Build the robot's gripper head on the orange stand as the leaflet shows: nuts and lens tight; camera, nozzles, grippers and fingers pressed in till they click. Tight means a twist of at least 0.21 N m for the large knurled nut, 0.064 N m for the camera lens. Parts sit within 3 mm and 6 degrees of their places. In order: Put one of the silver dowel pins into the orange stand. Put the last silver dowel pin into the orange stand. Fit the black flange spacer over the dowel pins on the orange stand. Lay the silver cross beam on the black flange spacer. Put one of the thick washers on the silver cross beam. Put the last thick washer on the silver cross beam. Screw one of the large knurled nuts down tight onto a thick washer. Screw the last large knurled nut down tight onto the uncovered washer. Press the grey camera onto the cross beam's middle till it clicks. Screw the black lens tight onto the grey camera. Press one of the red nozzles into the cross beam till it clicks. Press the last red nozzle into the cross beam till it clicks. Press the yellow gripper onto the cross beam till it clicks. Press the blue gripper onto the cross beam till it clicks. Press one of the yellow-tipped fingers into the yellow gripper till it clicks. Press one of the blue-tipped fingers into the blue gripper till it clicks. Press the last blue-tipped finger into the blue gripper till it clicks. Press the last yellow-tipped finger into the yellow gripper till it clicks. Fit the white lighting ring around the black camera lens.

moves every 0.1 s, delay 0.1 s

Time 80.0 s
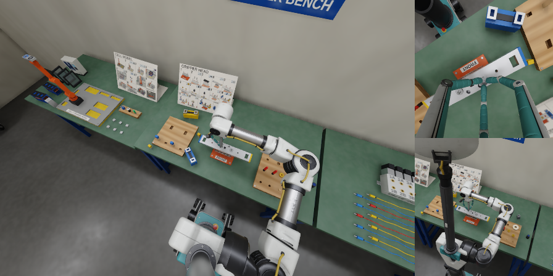C562 R514707355500600500489500599010t500489698i510507699m490506699e586641299

hold
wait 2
R498500500
R498501500
R498502499
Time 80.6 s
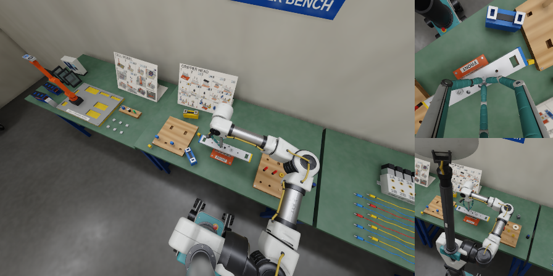C562 R514707355500600500489500599010t500489698i510507699m490506699e586641299

R499503499
R499503499
R499502500
R499502500
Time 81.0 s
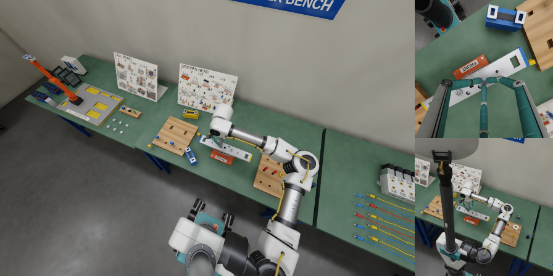C562 R514708355500600500489500599010t500489698i510507699m490506699e586641299

R499502499
R499503499
R499504499
R499505499
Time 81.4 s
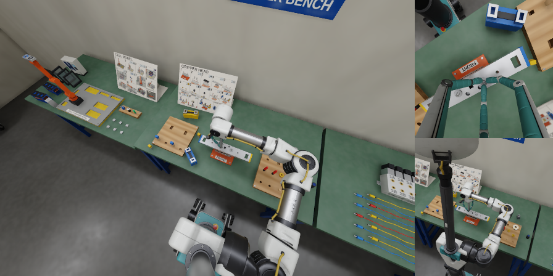C562 R514709355500600500489500599010t500489698i510507699m490506699e586642299

R498505499
R499505499
R498504500e498500501
R499503500
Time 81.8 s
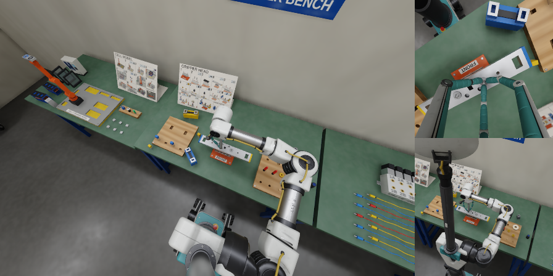C562 R514712355500600500489500599010t500489698i510507699m490506699e587643299

R499502500
R499502499
hold
R499499500
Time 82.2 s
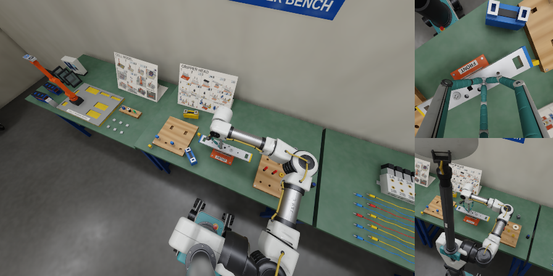C562 R514713356500600500489500599010t500489698i510506699m490506699e587643299

hold
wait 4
Rt500515494
R498499499t500510496i486491493m515491493
Rt500498499i498498498m502499498
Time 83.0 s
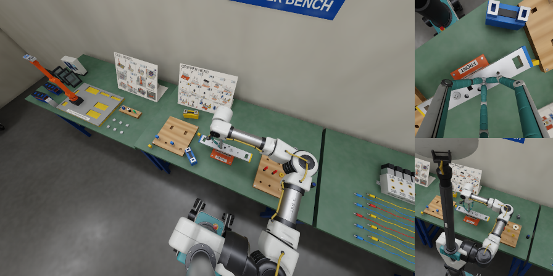C562 R514712356500600500489500599010t500489698i510506699m490506699e587643299

Rt500490501i508504500m493504500
Rt500488501i510506501m490506501
Rt500491502
Ri504502501m496503501
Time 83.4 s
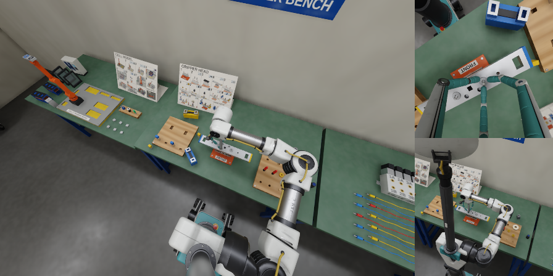C562 R514713356500600500489500599019t500483698i513508698m487507698e587643299

hold
Rt500501500
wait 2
R502489498500498500500
R507478496500496500500t500497500i502501500m498501500
R521470490500492500500
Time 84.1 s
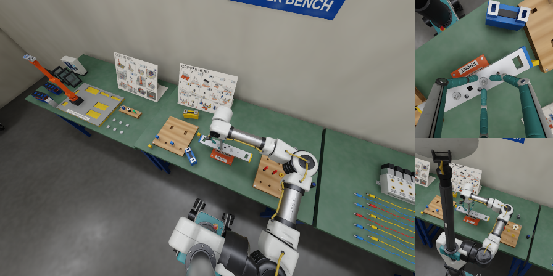C562 R514712355500600500489500599033t500478700i520511699m480512700e587643299

R535470483500488499500
R550473476500485500500
R560477472500482500500e548492463
R565482470499481500500
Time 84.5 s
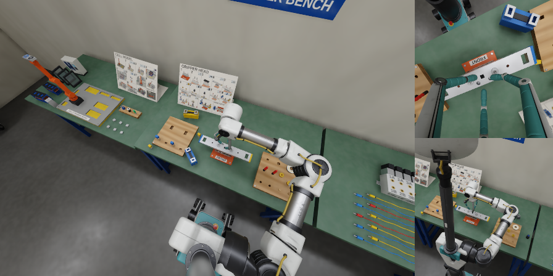C562 R526702350500600501476499597038t500475700i522512699m478513700e597639292

R567487469499481499500
R567492468499481499500
R568495468499481499500
R568499468499481499500
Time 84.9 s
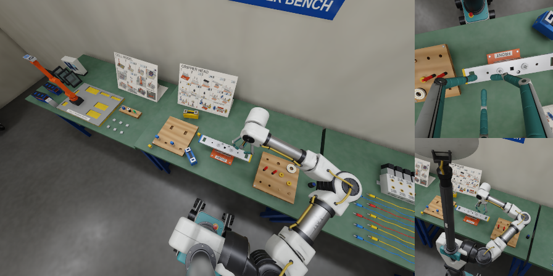C562 R549697340500600501454499589038t500475700i522512699m478513700e614639276

R568503469499481499500e536511444
R567508469499480499500e532510442
R566511469500480499500
R564516470500481499500
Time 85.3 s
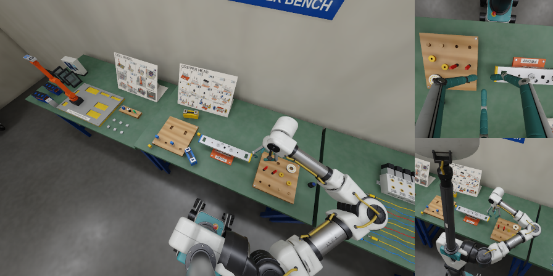C562 R571697331500600501436499577038t500475700i522512699m478513700e628642256

R560521472500482499500
R553527475499483499500
R545530479499484499500
R535533483500486499500
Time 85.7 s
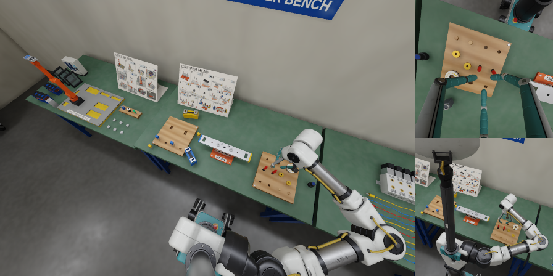C562 R594704321500600501420499560038t500475700i522512699m478513700e635648237

R527534487500488499500
R518533491500490499500
R511530495500491500500
R505525497500493500500e501506492
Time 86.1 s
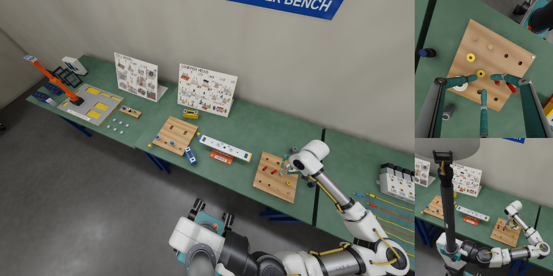C562 R608718315500600500410500544038t500475700i522512699m478513700e636654228

R502519498
R500511499501498499500
hold
hold
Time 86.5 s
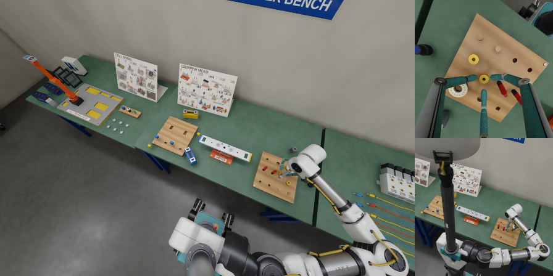C562 R609726314500600500408500538038t500475700i522512699m478513700e637655226

R498498499500500500500
hold
R499499500500498500500
R499504500500490500500
R498509500500483500500
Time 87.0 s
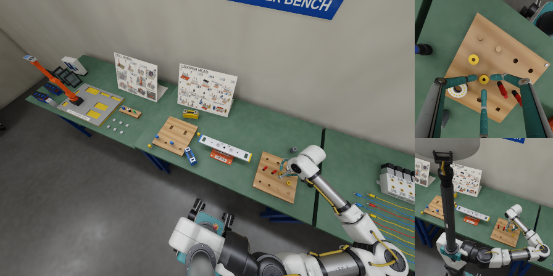C562 R609726314500600500407500537038t500475700i522512699m478513700e637655226

R498511500500485500500
R499510500
R499509499
R499507499500499500500t500504500i498499500m502498500
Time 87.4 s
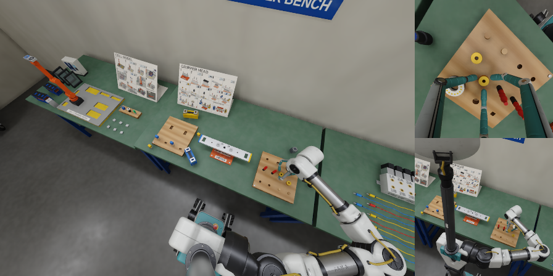C562 R609730314500600500402500522038t500475700i522512699m478513700e637657226

R499504499t500506500i496498500m504497500
R499501500t500506500i496498500m504497500
Rt500506500i496498500m505498500
Rt500506500i496498500m505498500
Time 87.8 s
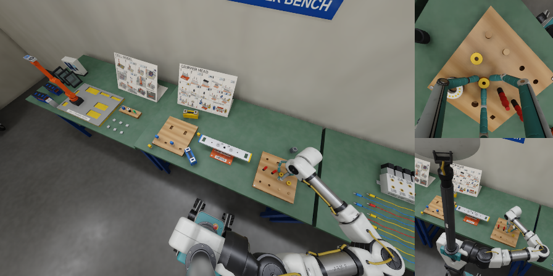C562 R609732314500600500402500521029t500480700i518511699m482510700e636658226

Rt500501500i500500501m501500500
Rt500504498i495497498m505496498
Rt500509497i489493496m510493496
Rt500512495i485491494m514491494
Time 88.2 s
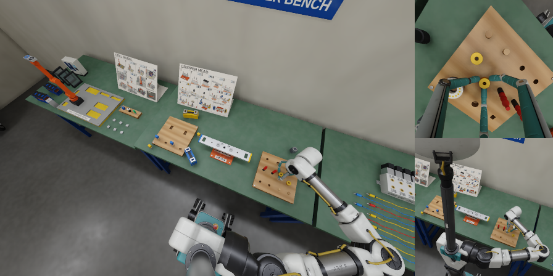C562 R609732314500600500402500521026t500482700i518510700m483510700e636658226

Rt500511496i486492495
Rm514492495
hold
hold
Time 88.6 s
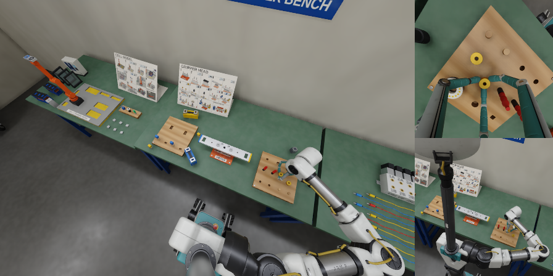C562 R609732314500600500402500521023t500484699i516510699m484509699e636658226

R498491499500499500500
R498483499500497500500
R497473500500490499500
R495468501500483500500
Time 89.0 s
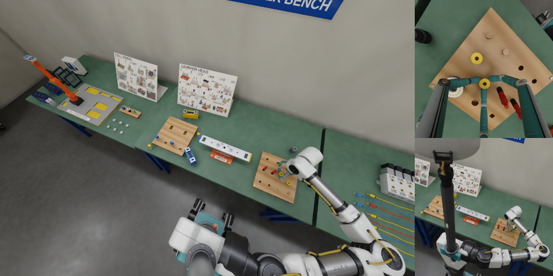C562 R609730314500600500402500519023t500484699i516510699m484509699e636657226

R490462504500475500500
R484458506500470500500
R475456510500465500500e497483520
R466457514500461500500
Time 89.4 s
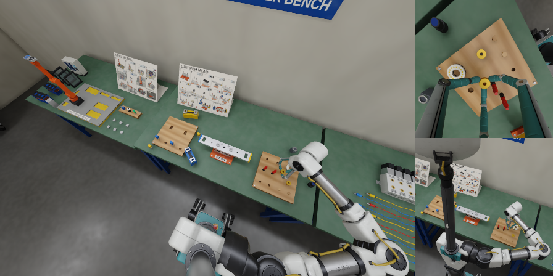C562 R606717315500600501400500493023t500484699i516510699m484509699e636653228

R455460519500456500500
R446465523500453500500
R440473526500452499500
R438480527500452499500e481490552
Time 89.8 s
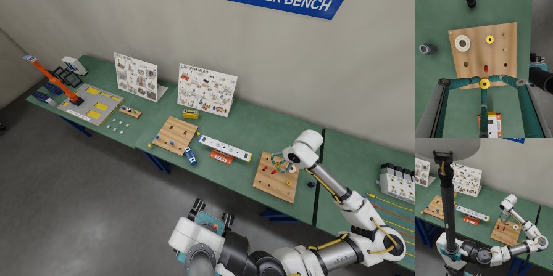C562 R592703321499600501418500443023t500484699i516510699m484509699e633648241

R439487526500454500500e479492549
R442491524500456500500
R445496522500459500500
R448499522500461500500t500509498i485493495
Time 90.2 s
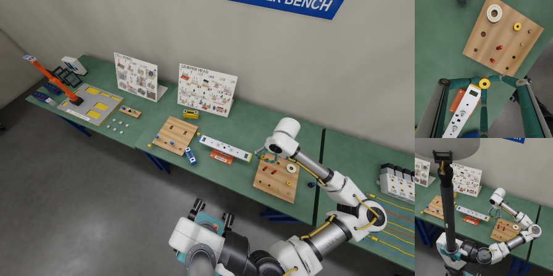C562 R571698331500600500462500407023t500484699i516510699m484509699e626644260

R451501521500464501500
R454502519500466501500
R457503517500469501500e477502529
R460504516501471500500
